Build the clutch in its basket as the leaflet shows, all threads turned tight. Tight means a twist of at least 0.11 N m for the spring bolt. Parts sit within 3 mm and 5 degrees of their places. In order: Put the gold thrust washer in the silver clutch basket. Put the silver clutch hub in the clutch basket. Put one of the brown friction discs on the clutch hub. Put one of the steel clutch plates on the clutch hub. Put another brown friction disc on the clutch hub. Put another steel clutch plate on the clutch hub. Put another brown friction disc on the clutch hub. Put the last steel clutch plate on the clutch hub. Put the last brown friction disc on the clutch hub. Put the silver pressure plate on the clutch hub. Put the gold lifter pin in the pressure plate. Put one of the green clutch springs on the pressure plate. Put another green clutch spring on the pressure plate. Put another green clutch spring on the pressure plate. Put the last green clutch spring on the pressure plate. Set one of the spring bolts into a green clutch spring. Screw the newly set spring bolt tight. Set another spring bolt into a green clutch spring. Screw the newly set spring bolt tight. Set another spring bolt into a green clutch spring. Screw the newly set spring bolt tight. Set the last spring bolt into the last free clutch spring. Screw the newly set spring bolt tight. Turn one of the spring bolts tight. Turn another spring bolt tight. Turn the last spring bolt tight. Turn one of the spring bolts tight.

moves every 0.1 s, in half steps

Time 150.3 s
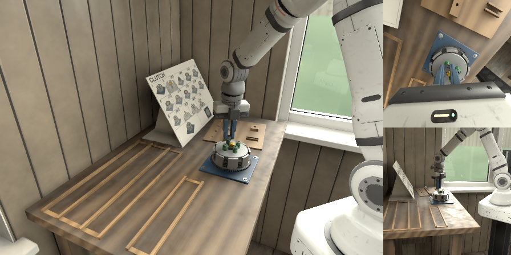C526 R532605442500600500599500514013e570485382

R498500498500620500500
R498500498500620500500
R498500498500620502500
R498500498500618502500
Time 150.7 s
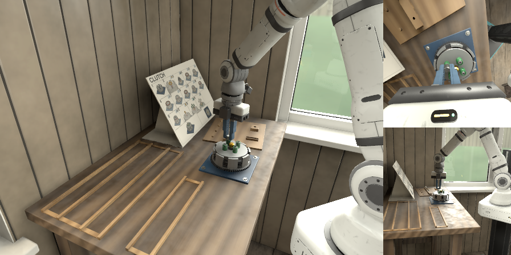C526 R532605442501600500570500428013e570485382

R498500498500618502500
R498500498500618500500
R498500498500620500500
R498500498500616500500
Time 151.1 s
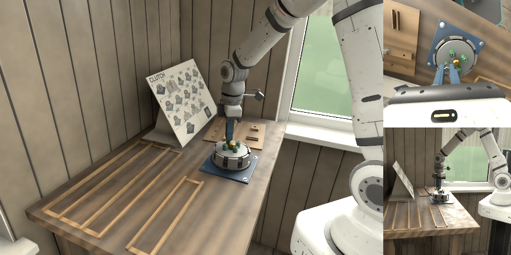C526 R532605442501600500504500400013e570485382

R498500498500604502500
R498500500500590500500
R498500500500568500500
R500500500500548500510
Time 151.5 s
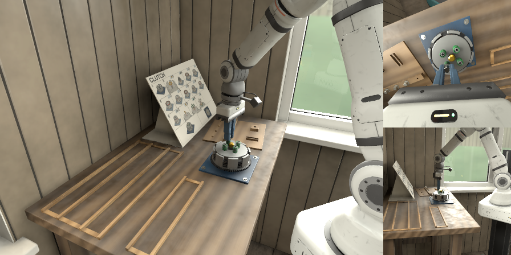C526 R532605442501600500439500421013e570485382

R500500500500526500509
hold
hold
hold
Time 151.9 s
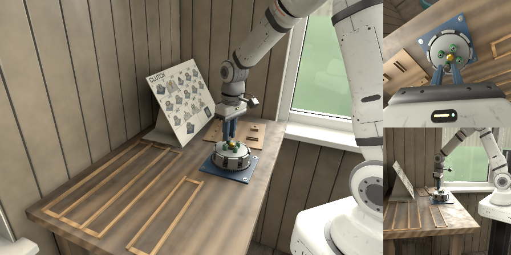C526 R532605442500600500427500432022e570485382

hold
R500500500500454500500
R500498500500408500500
R500498500500382500500
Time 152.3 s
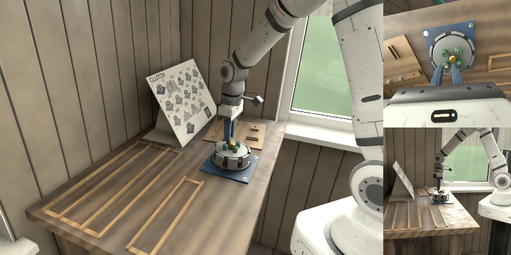C526 R532605442501600500460500408022e570485382

R500498500500380500500
R500500500500380500500
R500500500500382500500
R500500498500382500500
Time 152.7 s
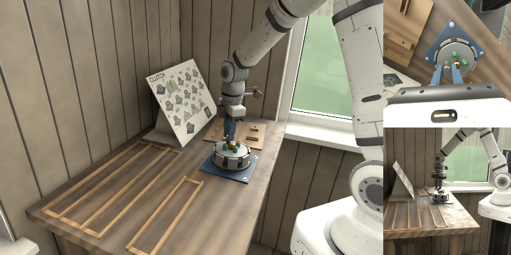C526 R532605442500600500532500405022e570485382

R500500498500382500500
R500500500500382500500
R500498500500380500500
R500498500500380498500
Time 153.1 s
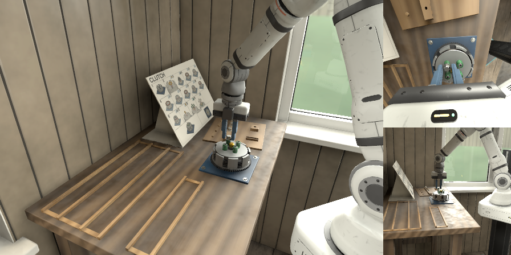C526 R532605442500600500592500460022e571484382

R500500500500382498500
R500500500498382498500
R500500500498382500500
R500498500500380500500
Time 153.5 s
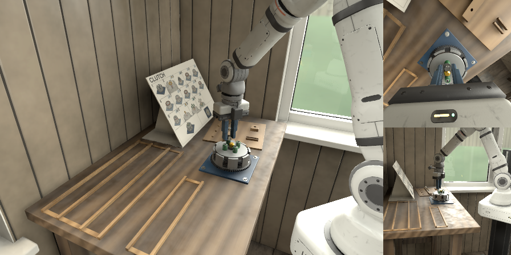C526 R532604442500600500587500550022e570485382

R500500500500380500500
R500500500500380500500
R500500500500382500500
R500498500500382500500
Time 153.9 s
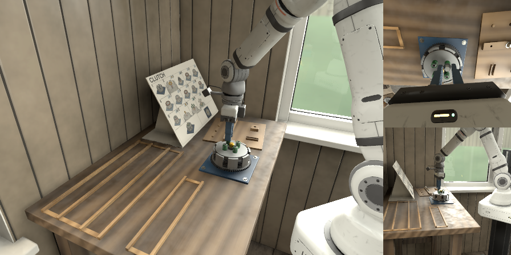C526 R532604442500600500521500598022e571484382

R500498500500382498500
R498500500500382498500
R500500500500380500500
R500500500500380500500
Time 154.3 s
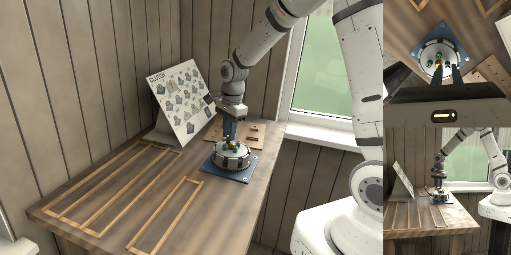C526 R532604442500600500441500581022e570485382

R500498500500384500500
R500498500500404500500
R500500500500428500500
R500500500500460500500
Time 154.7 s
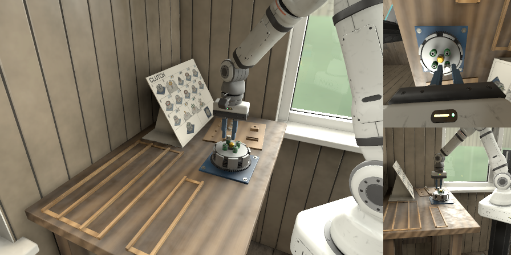C526 R532604442500600500406500535022e571484382

hold
R500500500500498500500
R500500500500500500479
hold
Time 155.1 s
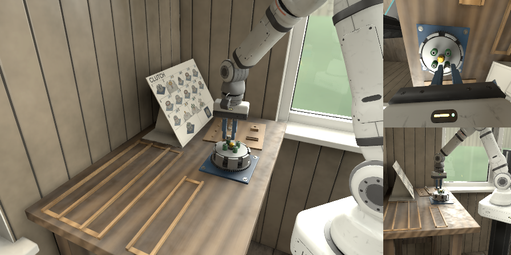C526 R532604442500600500404500529019e570485382

hold
hold
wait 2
R500500500500546500500
R500500500500594500500
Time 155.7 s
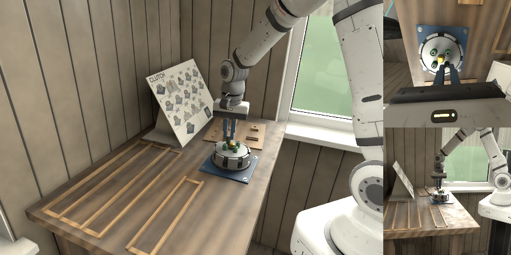C526 R532604442500600500408500538013e570485382

R500500500500618500500
R500500500500618500500
R502500500500618500500
R502500498500618500500
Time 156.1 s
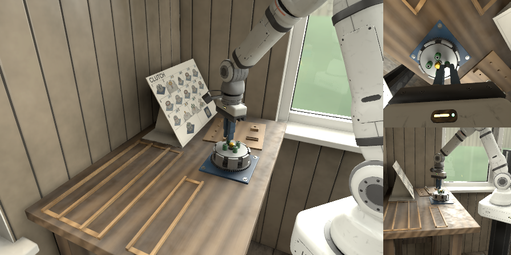C526 R532604442500600500456500590013e570485382

R502500498500620500500
R500500498500620500500
R500500498500620500500
R500500498500618500500
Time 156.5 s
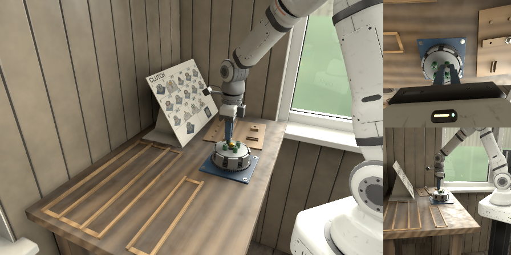C526 R532604442500600500547500588013e570485382

R500500498500618500500
R500500498500618500500
R500500498500618500500
R501500496500620502500
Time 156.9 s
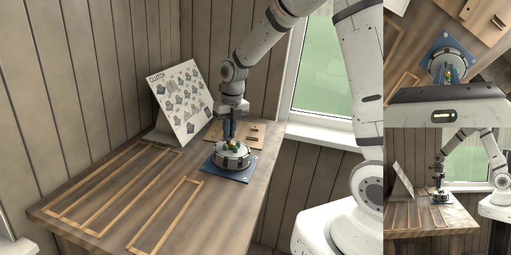C526 R532604442500600500594500535013e570485382

R501500496500620502500
R499500496500620500500
R498500498500618500500
R498500498500618502500
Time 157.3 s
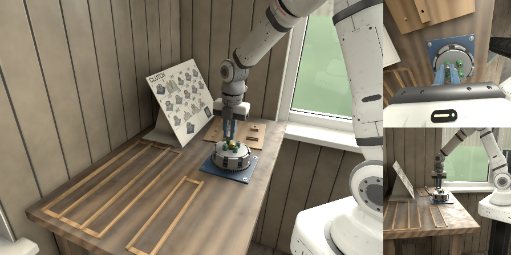C526 R532604442501600500583500444013e570485382

R498500498500618502500
R498500498500620502500
R498500498500620502500
R498500498500618502500
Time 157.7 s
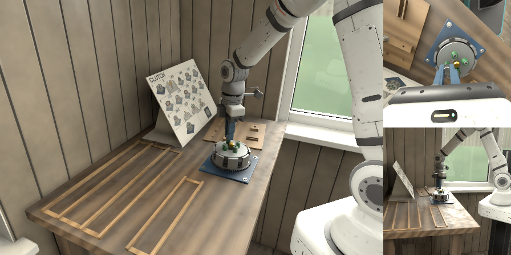C526 R532604442500600500514500401013e570485382

R498500498500618502500
R498500500500616500500
R498500500500598500500
R498500500500572500510
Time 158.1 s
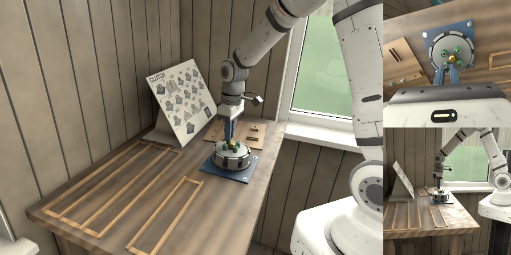C526 R532604442501600500446500416013e570485382

R498500500500540500509
hold
R498500500500502500500
R500498500
hold
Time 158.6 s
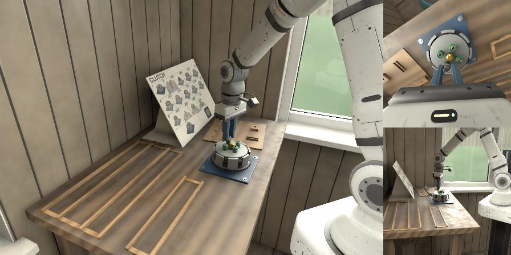C526 R532604442500600500427500432022e570485382

hold
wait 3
R500500500500454500500
R500500500500408500500
R500500500500384500500
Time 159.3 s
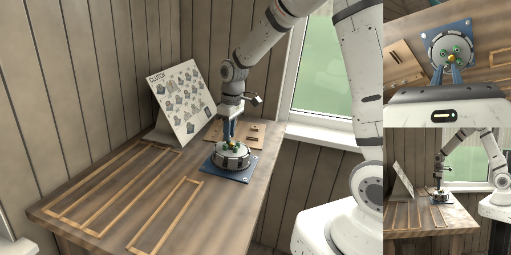C526 R532604442500600500442500418022e570485382

R500500500500382500500
R500500500500380500500
R500500500500380500500
R500500500500382500500
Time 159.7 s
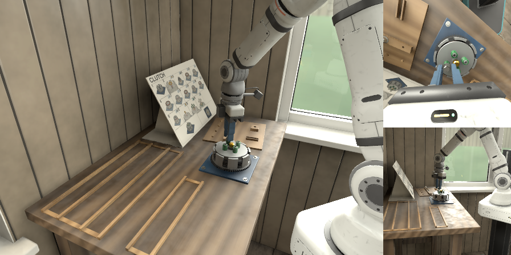C526 R532604442500600500532500405022e570485382

R500500500500382500500
R500500500500380500500
R500500500500380498500
R500500500500382498500
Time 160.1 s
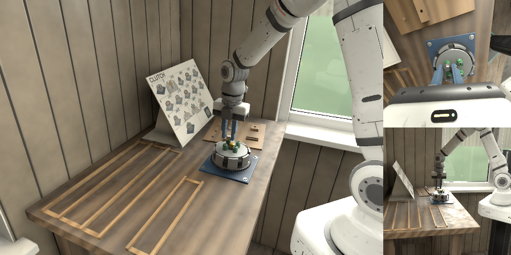C526 R532605442500600500587500451022e570485382

R500500498500382500500
R502500500498382500500
R502498500500380498500
R500500500500380498500
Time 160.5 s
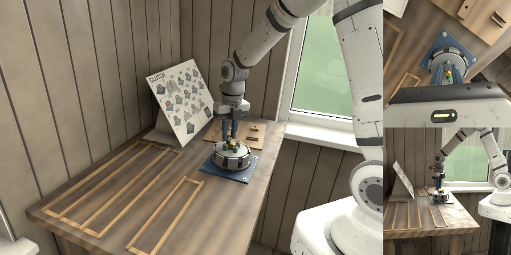C526 R532605442500600500595500531022e570485382

R498500500500382500500
R500500500498382500500
R500500500500382500500
R500500500500380500500
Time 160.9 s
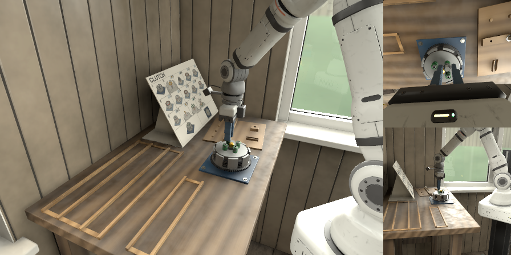C526 R532605442500600500531500595022e570485382

R500498500500380500500
R500500500500382498500
R500500500500382500500
R500500500500380500500
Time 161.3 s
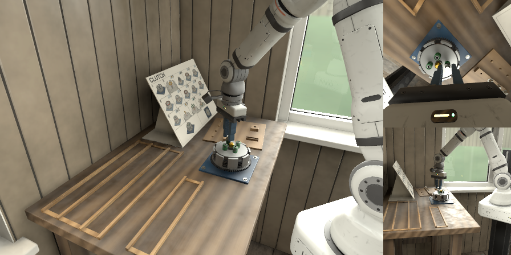C526 R532605442500600500450500587022e570485382

R500500500500384500500
R500500500500404500500
R500500500500428500500
R500498500500460500500
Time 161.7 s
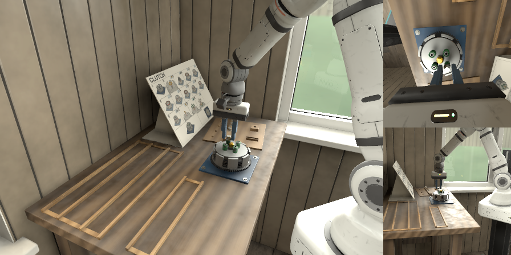C526 R532605442500600500406500535022e570485382

hold
R500500500500498500500
R500500500500500500479
hold
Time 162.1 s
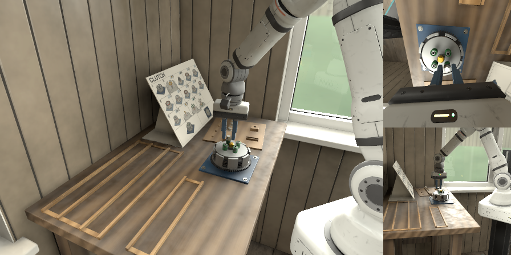C526 R532604442500600500404500529022e570485382

hold
R500500500
hold
hold
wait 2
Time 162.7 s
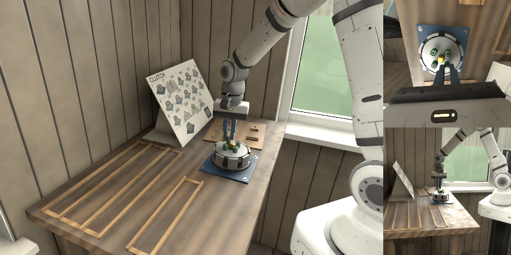C526 R532604442500600500404500529013e570485382

R500500500500546500500
R500500500500592500500
R500500500500616500500
R502500500500618500500
